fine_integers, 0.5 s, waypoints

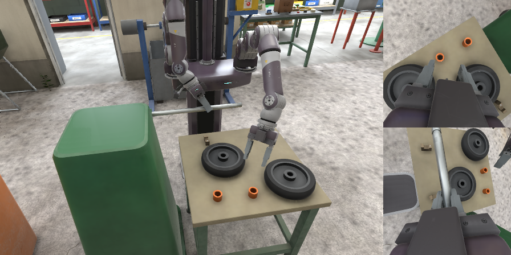R 347 -75 210, 33 50 -80, 93 0 38, 21. L 649 44 151, 38 -35 -86, -67 -74 0, 60. Base. Camera 1250 -263 769, -80 10 -59, 14 99 -3
34746,-7513,20985,-19314,-21563,-9475,2116,64904,4369,15139,26618,-10321,7335,6049,0,0,0

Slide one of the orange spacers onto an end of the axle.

34758,-7556,21106,-19337,-21626,-9427,0,69411,3253,7587,27851,-7061,8451,6049,4,-9,1
